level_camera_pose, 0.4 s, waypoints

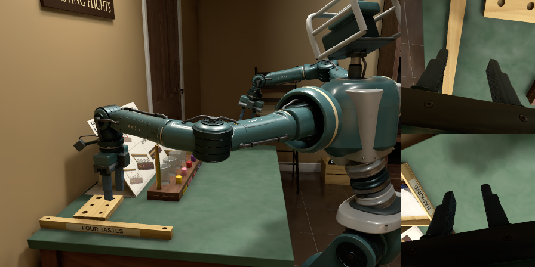R 205 350 1581, -30 95 7, 92 30 -25, 35. L -248 376 859, -3 100 1, 25 0 97, 52. Base. Camera 488, -1 25 97, 100 3 0
R551587645470595507592530475035 L438594465497600501525500597052 B500500500

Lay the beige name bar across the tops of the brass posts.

L431599459499600500518500598052
